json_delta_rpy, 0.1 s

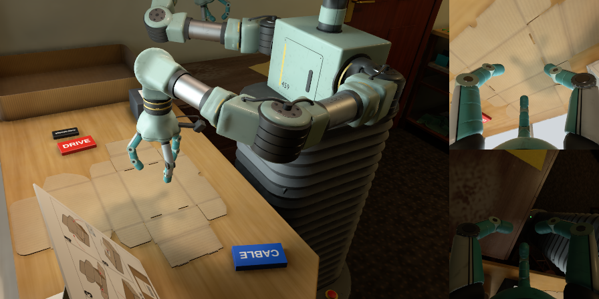R 59 -562 1081, -46 10 -88, 0 99 12, 40, tips 0 -28 133, 24 14 133, -24 14 133. L 532 64 951, 0 0 -100, 0 100 0, 76, tips 0 46 146, 39 -23 146, -40 -23 146. Base. Camera 773 750 1482, -43 -71 -55, -88 48 6

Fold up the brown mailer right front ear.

{"right": {"position": {"x": 8.2, "y": 7.6, "z": 10.8}, "rotation": {"roll": -0.2, "pitch": 4.0, "yaw": -0.2}}}
